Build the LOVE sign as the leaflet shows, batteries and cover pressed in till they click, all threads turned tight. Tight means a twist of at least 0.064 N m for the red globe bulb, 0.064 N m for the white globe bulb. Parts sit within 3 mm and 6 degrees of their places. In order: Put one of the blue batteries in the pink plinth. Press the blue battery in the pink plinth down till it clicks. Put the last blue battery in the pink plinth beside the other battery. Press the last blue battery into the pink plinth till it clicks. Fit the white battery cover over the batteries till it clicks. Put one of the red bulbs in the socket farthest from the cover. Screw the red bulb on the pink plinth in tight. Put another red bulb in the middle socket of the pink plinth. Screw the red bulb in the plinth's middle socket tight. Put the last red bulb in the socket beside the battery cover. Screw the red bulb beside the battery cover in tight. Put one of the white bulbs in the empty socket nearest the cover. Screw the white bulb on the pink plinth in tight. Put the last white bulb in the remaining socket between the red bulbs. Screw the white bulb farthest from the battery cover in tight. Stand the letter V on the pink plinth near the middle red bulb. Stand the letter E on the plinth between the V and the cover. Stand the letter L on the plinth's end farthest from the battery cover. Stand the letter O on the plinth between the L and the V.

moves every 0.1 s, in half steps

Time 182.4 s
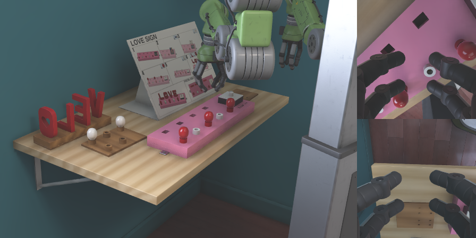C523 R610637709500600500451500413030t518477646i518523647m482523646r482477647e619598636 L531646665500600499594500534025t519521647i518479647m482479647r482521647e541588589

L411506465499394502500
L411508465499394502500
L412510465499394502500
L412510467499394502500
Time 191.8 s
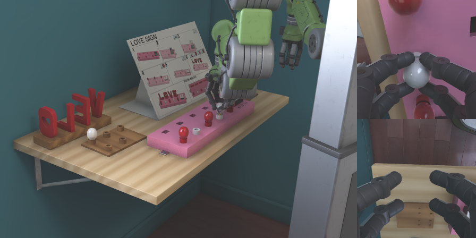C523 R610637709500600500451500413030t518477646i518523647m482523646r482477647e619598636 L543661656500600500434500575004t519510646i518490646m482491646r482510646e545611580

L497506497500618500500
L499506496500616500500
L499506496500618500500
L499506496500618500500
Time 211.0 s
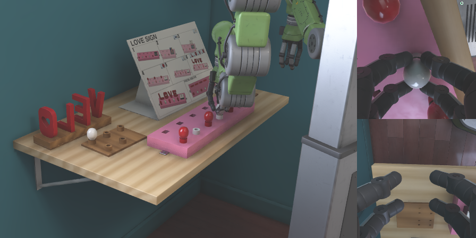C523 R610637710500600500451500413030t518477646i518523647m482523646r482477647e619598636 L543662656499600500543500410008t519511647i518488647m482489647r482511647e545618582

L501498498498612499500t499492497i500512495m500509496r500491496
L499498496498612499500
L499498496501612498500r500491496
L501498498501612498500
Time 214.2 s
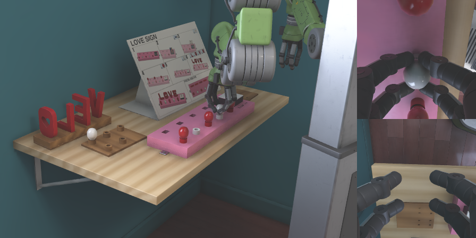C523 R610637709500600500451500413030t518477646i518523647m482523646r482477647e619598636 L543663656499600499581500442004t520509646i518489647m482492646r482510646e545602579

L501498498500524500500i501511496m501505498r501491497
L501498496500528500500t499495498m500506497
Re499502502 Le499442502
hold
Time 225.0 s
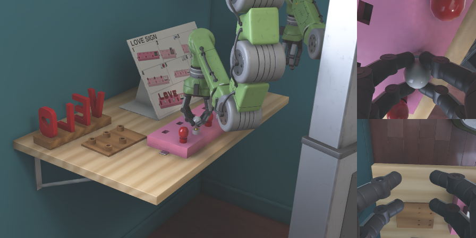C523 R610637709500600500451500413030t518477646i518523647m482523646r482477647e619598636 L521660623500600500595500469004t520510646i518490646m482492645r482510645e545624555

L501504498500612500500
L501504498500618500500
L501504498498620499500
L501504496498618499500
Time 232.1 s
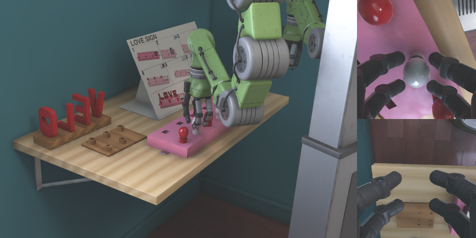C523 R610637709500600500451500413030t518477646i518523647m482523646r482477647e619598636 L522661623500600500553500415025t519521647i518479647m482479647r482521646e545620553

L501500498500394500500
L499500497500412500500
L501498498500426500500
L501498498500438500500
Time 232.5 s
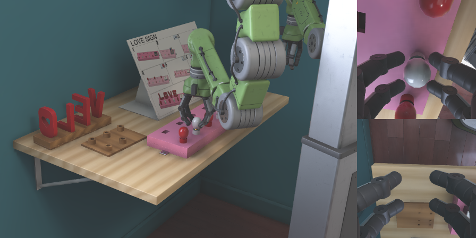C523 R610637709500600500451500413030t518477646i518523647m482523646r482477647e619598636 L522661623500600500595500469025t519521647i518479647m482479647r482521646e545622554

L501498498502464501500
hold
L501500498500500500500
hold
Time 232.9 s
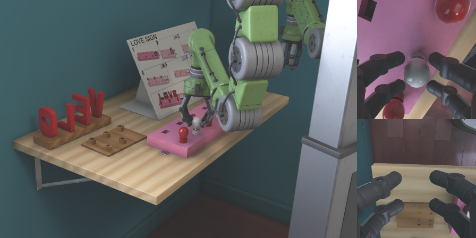C523 R610637709500600500451500413030t518477646i518523647m482523646r482477647e619598636 L522661623500600500599500484025t519521647i518479647m482479647r482521646e545624554

Lt500496500i500503500m500504500r500497500
Lt500494500i500505500m500505500r500495500
Li500505500m500505500
Lt500494500i500505500m500505500r500495500
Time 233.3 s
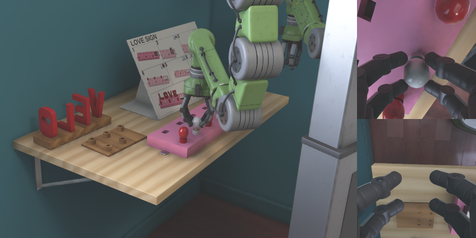C523 R610637709500600500451500413030t518477646i518523647m482523646r482477647e619598636 L522661623500600500599500484016t519515647i518483647m482483647r482517646e545624554

Lt500495500i500505500m500505500r500495500
Lt500494500i500505500m500505500r500495500
Lt500500499i500505500m500505500r500495500
Lt500497499i500502499m500503499r500498499
Lt500494497i500507497m500507497r500494497
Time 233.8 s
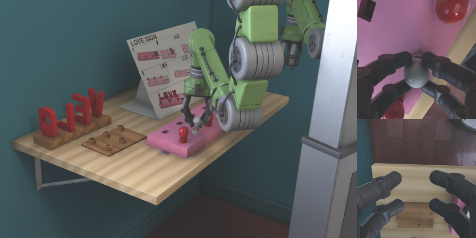C523 R610637709500600500451500413030t518477646i518523647m482523646r482477647e619598636 L522661623500600500599500484009t519512647i518487647m482487647r482513647e545624555

Lt500492497i500509496m500509496r500492496
L499498497500510500500t500494498i500507497m500507497r500493497
L499498497500552500500r500494498
L501498498500596500500
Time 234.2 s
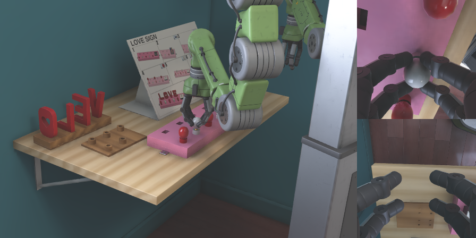C523 R610637710500600500451500413030t518477646i518523647m482523646r482477647e619598636 L522661623500600500591500459006t519510647i518488646m482489646r482512646e545623554

L501498498500614500500t499495498r500494498
L501498498500616500500t499495498i500508497m500506497r500493497
L501498498500616500500t499494498i500509497m500507497r500492497
L499498497500616500500m500508497
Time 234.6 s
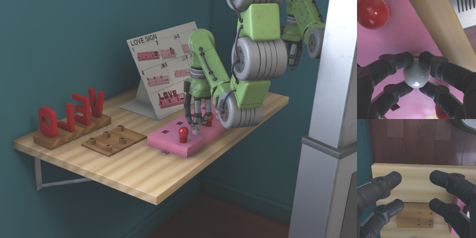C523 R610637709500600500451500413030t518477646i518523647m482523646r482477647e619598636 L522661623500600500537500407005t519510646i518488646m482489646r482511646e545621554

L499498497501616498500
L501498498500618500500t499494497
L501500498500618500500i500509496
L501500498500616500500
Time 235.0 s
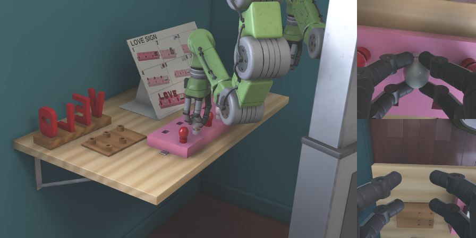C523 R610637709500600500451500413030t518477646i518523647m482523646r482477647e619598636 L522661623500600500443500418004t519509646i518489646m482490646r482511646e545619553

L499498497500616500500
L499498497500616500500
L501498498500618500500
L501498498500618500500
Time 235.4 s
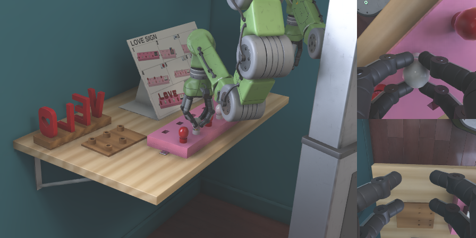C523 R610637709500600500451500413030t518477646i518523647m482523646r482477647e619598636 L522661623500600500400500491004t519509646i518489646m482490646r482510646e545616552

L499498497500618500500
L499498497500616500500
L501498498500616500500
L501498498500618500500
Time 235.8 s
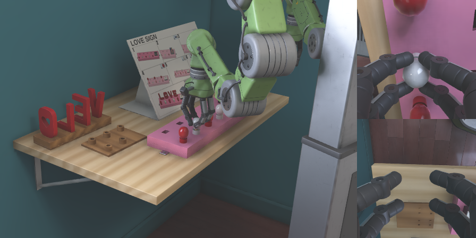C523 R610637709500600500451500413030t518477646i518523647m482523646r482477647e619598636 L522661623500600500429500570004t519509646i518489646m482490646r482510646e546613552

L499500497500616500500
L499498497500616500500
L499498497500616500500
L499498497500618500500
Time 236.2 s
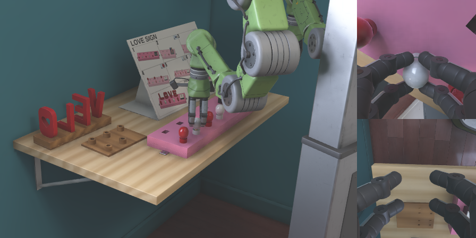C523 R610637709500600500451500413030t518477646i518523647m482523646r482477647e619598636 L522661623500600499508501600004t519509646i518489646m482490646r482510646e546609551

L499498497500618500500
L499500497500616500500
L499498497501616498500
L499498497501618498500
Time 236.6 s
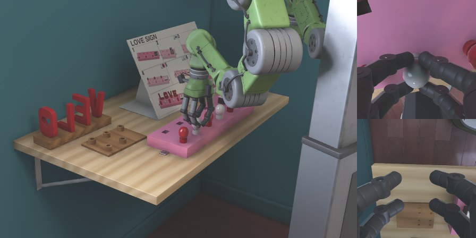C523 R610637709500600500451500413030t518477646i518523647m482523646r482477647e619598636 L522661623500600499582500558004t519509646i518489646m482490646r482511646e546606551

L499500497502618501500
L501498498502612501500
L501498498500590500500i501508497m501507497r501493497
L499498497500568500500i501508497m501508497r501492497
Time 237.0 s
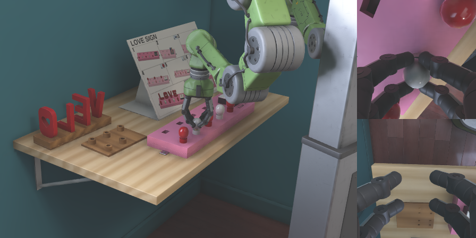C523 R610637709500600500451500413030t518477646i518523647m482523646r482477647e619598636 L522661623500600500600500493004t519509646i518489646m482490646r482511646e546603551

L501498498500560500500i501508497m501507497r501492497
L501498498500554500500i501508497m501507497r501492497
L501498498500532500500t498496498i501506497m501506497r501494497
Li501505498m501505498r501495498
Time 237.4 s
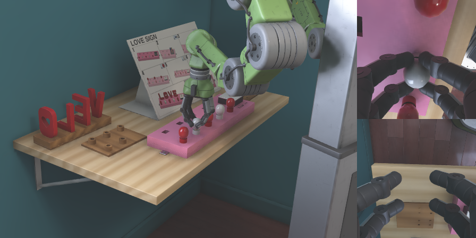C523 R610637709500600500451500413030t518477646i518523647m482523646r482477647e619598636 L522662623500600499590500457004t519510646i518489646m482490646r482511646e546598551

Lt499497499i501505499m501504498r501496499
Li501505499m501505498r501496499
Lt499497499i501503499m501503499r501497499
Lt500499499i500501499m500501499r500499499
Lt500501500i500499500m500499500r500500499
Li500499500m500499500r500501500
Lt499502500i500498500m500498500r500502500
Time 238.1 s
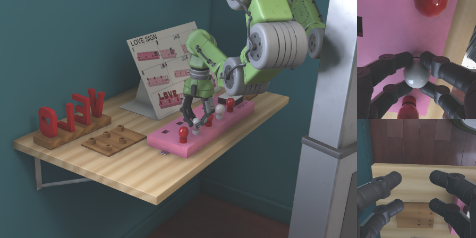C523 R610637709500600500451500413030t518477646i518523647m482523646r482477647e619598636 L522661623500600500591500458007t519511646i518488646m482489646r482512646e546598551

Lt499503500i500497500m500497500r500503500
Lt499508500i500492500m500493500r500507500
Lt500510500i500490500m500491500r500510501
Lr500510501
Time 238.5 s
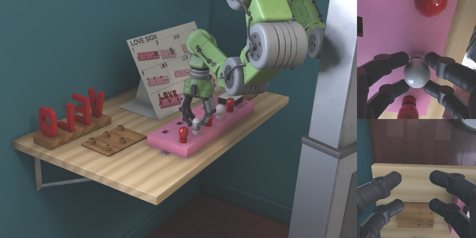C523 R610637709500600500451500413030t518477646i518523647m482523646r482477647e619598636 L522661623500600500591500458020t519518647i518482646m482483646r482518646e546598551

Lt500503500i500497500m500496500r500503500
L499500497500488500500t500499500i500501500m500499500r500499500
L499500497500446500500
L501500498502406501500e501508498
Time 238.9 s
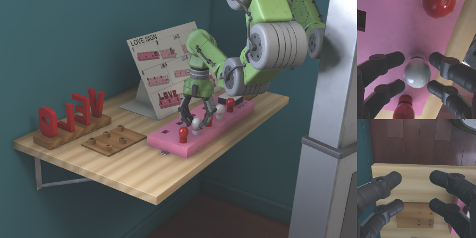C523 R610637709500600500451500413030t518477646i518523647m482523646r482477647e619598636 L521661623500600499597500474025t519521646i518479646m482479646r482521646e546598551

L501500496502388501500
L501498496500384500500
L501498498500384500500
L501500498500384500500
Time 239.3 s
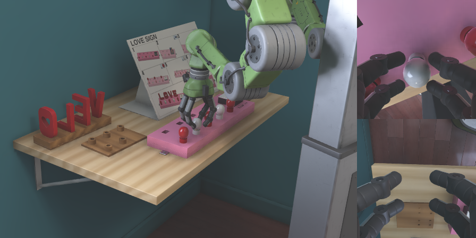C523 R610637709500600500451500413030t518477646i518523647m482523646r482477647e619598636 L522661623500600500589500547024t519520646i518480646m482479646r482520646e546601550

L501500498500384500500
L501500498500382500500
L501500498500384500500
L501498498500382500500
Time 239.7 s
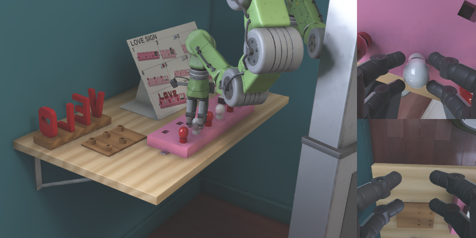C523 R610637709500600500451500413030t518477646i518523647m482523646r482477647e619598636 L522662623500600500510500599024t519520646i518480646m482479646r482520646e546605551

L501498498499384502500
L499500497499384502500
L501500498500384500500
L501500498500384500500
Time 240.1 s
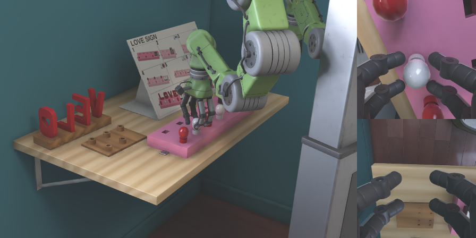C523 R610637709500600500451500413030t518477646i518523647m482523646r482477647e619598636 L522661623500600500430500572024t519520646i518480646m482479646r482520646e546609551

L501498498500382500500
L501498498500382500500
L501500498500384500500e499512502
L499500497500384500500
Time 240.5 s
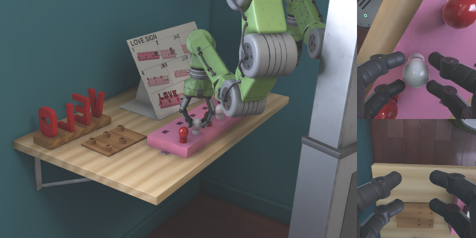C523 R610637709500600500451500413030t518477646i518523647m482523646r482477647e619598636 L522661623500600500400500493024t519520646i518480646m482479646r482520646e546613552

L501500498500384500500
L501498498500384500500
L501500498500382500500
L499500497500382500500
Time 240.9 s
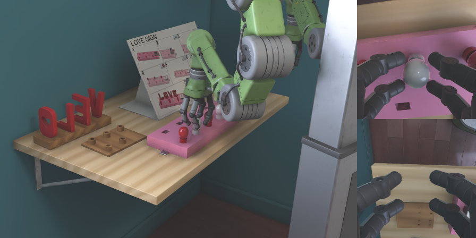C523 R610637709500600500451500413030t518477646i518523647m482523646r482477647e619598636 L522661623500600500442500418024t519520646i518480646m482479646r482520646e546616552

L501498498500384500500
L501498498500384500500
L501500498500384500500
L499500497500384500500
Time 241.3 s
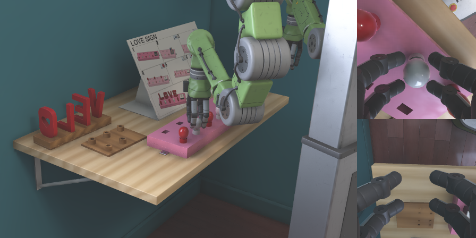C523 R610637709500600500451500413030t518477646i518523647m482523646r482477647e619598636 L522661623500600500525500403024t519520646i518480646m482479646r482520646e545619553

L501500498500384500500
L501498498500390500500
L501498498499412502500
L501500498500434500500
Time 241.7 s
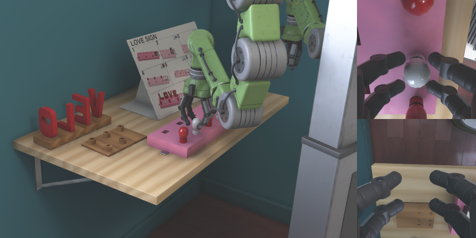C523 R610637709500600500451500413030t518477646i518523647m482523646r482477647e619598636 L522661623500600500586500449024t519520646i518480646m482479646r482520646e545622554

L501500498500446500500
L499500497500450500500
L499498497502464501500
L501498498500484500500
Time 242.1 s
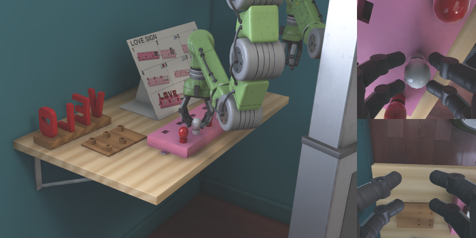C523 R610637709500600500451500413030t518477646i518523647m482523646r482477647e619598636 L522661623500600500599500483024t519520646i518480646m482479646r482520646e545624554

hold
hold
Lt500499500
Lt500495500i500504500m500504500r500496500
hold
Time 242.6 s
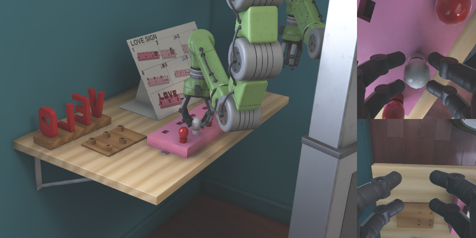C523 R610637709500600500451500413030t518477646i518523647m482523646r482477647e619598636 L522661624500600499599500484024t519520646i518480646m482479646r482520646e545624555

Lt500495500m500504500r500496500
Lt500495500i500504500m500504500r500496500
Lt500495500i500504500m500504500r500496500
Lt500498500m500504500r500496500
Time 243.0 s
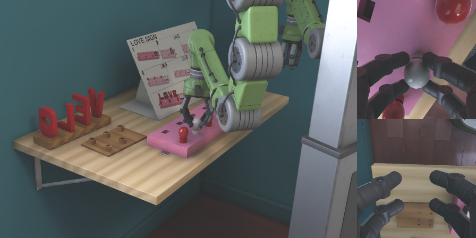C523 R610637709500600500451500413030t518477646i518523647m482523646r482477647e619598636 L522661624500600499599500484012t519513647i518485646m482485646r482515646e545624555

Lt500501500i500504500m500504500r500495500
Li500504501m500500501r500501500
Lm500499500r500501500
Lt500496499i500502499m500504499r500496499
Lt500493498i500505497m500508497r500490497
L501500496502502501500
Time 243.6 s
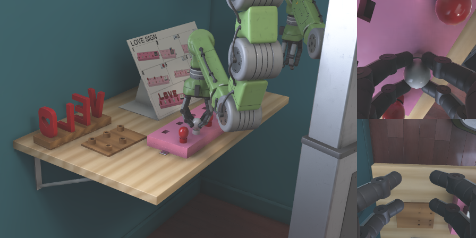C523 R610637709500600500451500413030t518477646i518523647m482523646r482477647e619598636 L522661624500600499599500484007t519512646i518488647m482487647r482513647e545624555

L501500496502534501500i500505497r500492497
L499500497500578500500
L499500497500604500500m500507497
L499498497500610500500t499496498i500507498m500508497r500492497
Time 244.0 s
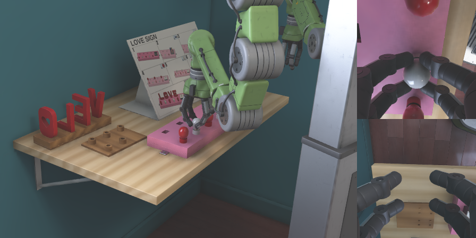C523 R610637709500600500451500413030t518477646i518523647m482523646r482477647e619598636 L522662623500600500580500440005t519510646i518489646m482488646r482511646e545623554

L499498497500612500500i500508497m500508497r500491496
L499500497500614500500t499495498m500509497
L499498497500612500500
L499498497500612500500
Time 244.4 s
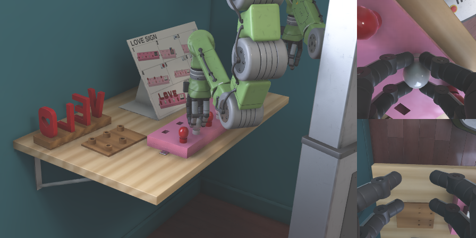C523 R610637709500600500451500413030t518477646i518523647m482523646r482477647e619598636 L522662623500600500509500400005t519510646i518489646m482489646r482511646e545621554

L501500498500612500500
L499498497500612500500
L499498497500612500500
L501500498500612500500
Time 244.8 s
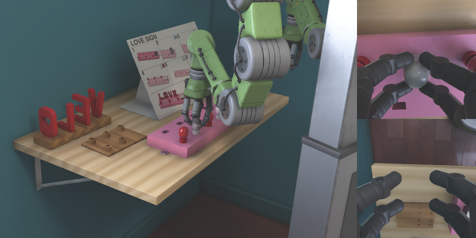C523 R610637709500600500451500413030t518477646i518523647m482523646r482477647e619598636 L522662623500600500439500420005t519510646i518489646m482489646r482511646e545619553

L501498498500614500500
L499498497500612500500
L501500498500612500500
L501500498500612500500
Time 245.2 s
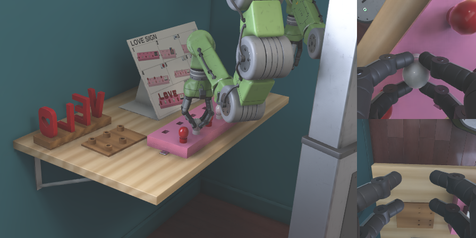C523 R610637709500600500451500413030t518477646i518523647m482523646r482477647e619598636 L522662623500600500400500503005t519510646i518489646m482489646r482511646e546616552

L501498498500612500500
L499498497500612500500
L499500497500614500500
L501500498500612500500
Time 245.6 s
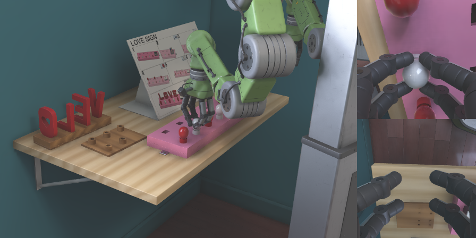C523 R610637709500600500451500413030t518477646i518523647m482523646r482477647e619598636 L522662623500600500436500577005t519510646i518489646m482489646r482511646e546613552

L501498498500612500500
L499500497500612500500
L499500497500612500500
L499498496500612500500
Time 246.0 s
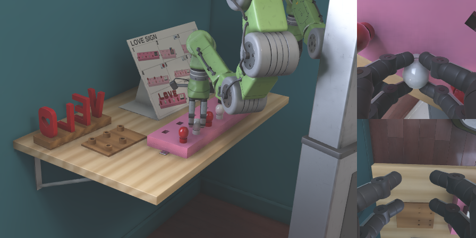C523 R610637709500600500451500413030t518477646i518523647m482523646r482477647e619598636 L522662623500600500514500599005t519510646i518489646m482489646r482511646e546610551

L499500497500614500500
L499500497501612498500
L499498497501612498500
L501500498500612500500
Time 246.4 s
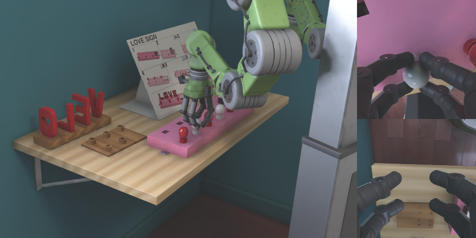C523 R610637709500600500451500413030t518477646i518523647m482523646r482477647e619598636 L522662623500600500583500555004t519510646i518489646m482489646r482511646e546607551

L501500498502612501500
L499500497500610500500
L499500497500580500500t499497498i500507497m500506497r500492497
L501498498500536500500t498498499i500508497m500505498r500491497
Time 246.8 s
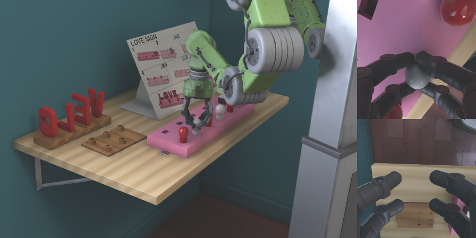C523 R610637709500600500451500413030t518477646i518523647m482523646r482477647e619598636 L521662623500600500599500485000t520506644i518490645m482493645r482511646e546604551

L503498499m500504498
hold
hold
L503498499500518500500
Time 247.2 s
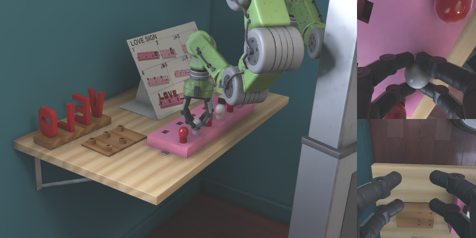C523 R610637709500600500451500413030t518477646i518523647m482523646r482477647e619598636 L521662623500600500598500480001t520506644i518489646m482493645r482511646e546604550

L501498498500542500500
L501498498501538498500
hold
L503498499500504500500
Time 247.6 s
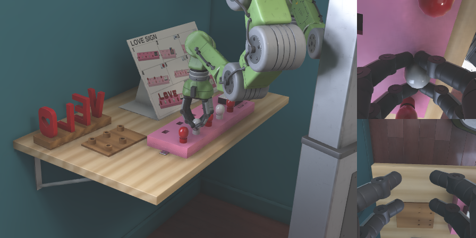C523 R610637709500600500451500413030t518477646i518523647m482523646r482477647e619598636 L521662623500600500592500461000t521505644i518489646m482495644r482510646e546601550

hold
Lt499501500
Lt499503501i500506498m500499500r500494498
Lt498509502i500499499m500492501r500502499
Lt498514503i500493501m500486503r500509501
Lt498514503i500492501m500484503r500510501
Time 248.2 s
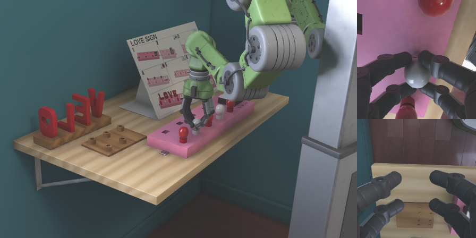C523 R610637709500600500451500413030t518477646i518523647m482523646r482477647e619598636 L521662623500600500592500461006t521509645i518487646m482493644r482511646e546601550

Lt498511502i500492501m500486503r500510501
Lt498505500i500495500m500493501r500505500
Lt499501500i500498500m500498500r500502500
hold
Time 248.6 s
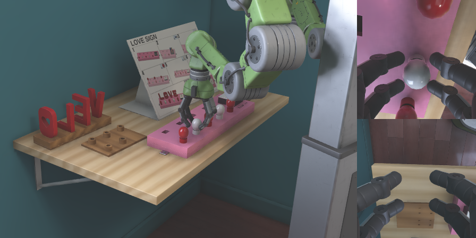C523 R610637710500600500451500413030t518477646i518523647m482523646r482477647e619598636 L522662624500600500592500460027t518521647i518479647m482478647r482521647e546601550

L499498496500468500500m500501500r500499500
Re500502500 L501498498500424500500m500501500e500496500
L501500498500400500500
L501500498500394500500
